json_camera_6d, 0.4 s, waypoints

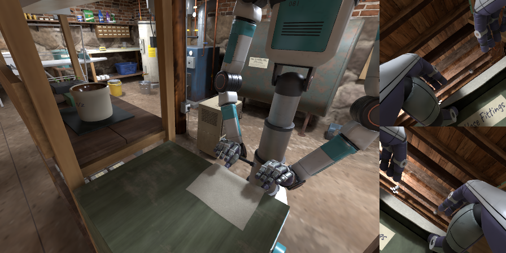R 116 125 587, -56 49 -67, 0 -81 -59, 44, tips 15 18 122, 21 77 123, 4 78 123, -12 77 119, -28 79 107. L 206 169 517, -77 39 -51, 12 87 48, 44, tips 15 -18 122, 21 -77 123, 4 -77 123, -12 -77 120, -28 -79 107. Camera 396, 1 -88 -47
{"right": {"position": [0.116, 0.125, 0.587], "rotation": [0.830, 0.325, -0.454, -0.003, -0.811, -0.585], "gripper": 0.044, "thumb": [0.015, 0.018, 0.122], "index": [0.021, 0.077, 0.123], "middle": [0.004, 0.078, 0.123], "ring": [-0.012, 0.077, 0.119], "little": [-0.028, 0.079, 0.107]}, "left": {"position": [0.206, 0.169, 0.517], "rotation": [-0.627, -0.309, 0.715, 0.121, 0.868, 0.481], "gripper": 0.044, "thumb": [0.015, -0.018, 0.122], "index": [0.021, -0.077, 0.123], "middle": [0.004, -0.077, 0.123], "ring": [-0.012, -0.077, 0.120], "little": [-0.028, -0.079, 0.107]}}

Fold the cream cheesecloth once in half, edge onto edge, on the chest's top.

{"right": {"position": [0.116, 0.111, 0.581], "rotation": [0.829, 0.326, -0.454, -0.003, -0.810, -0.586], "gripper": 0.045, "thumb": [0.015, 0.018, 0.122], "index": [0.021, 0.077, 0.123], "middle": [0.003, 0.078, 0.123], "ring": [-0.012, 0.078, 0.119], "little": [-0.027, 0.079, 0.107]}, "left": {"position": [0.208, 0.156, 0.510], "rotation": [-0.627, -0.309, 0.715, 0.122, 0.868, 0.482], "gripper": 0.044, "thumb": [0.015, -0.018, 0.122], "index": [0.021, -0.077, 0.123], "middle": [0.004, -0.077, 0.123], "ring": [-0.012, -0.078, 0.120], "little": [-0.028, -0.079, 0.107]}}
